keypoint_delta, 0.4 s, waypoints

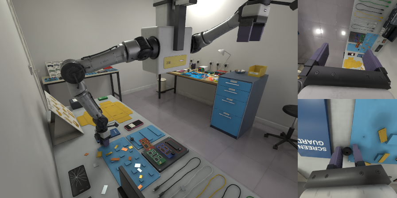R -304 631 733, 0 100 0, 79 0 -61, 30. L 379 14 583, 0 100 0, -80 0 -59, 94. Base. Camera 1449, -1 40 91, 100 2 0

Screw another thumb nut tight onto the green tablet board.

R500500500515500488485499511 L500500500 B500500500
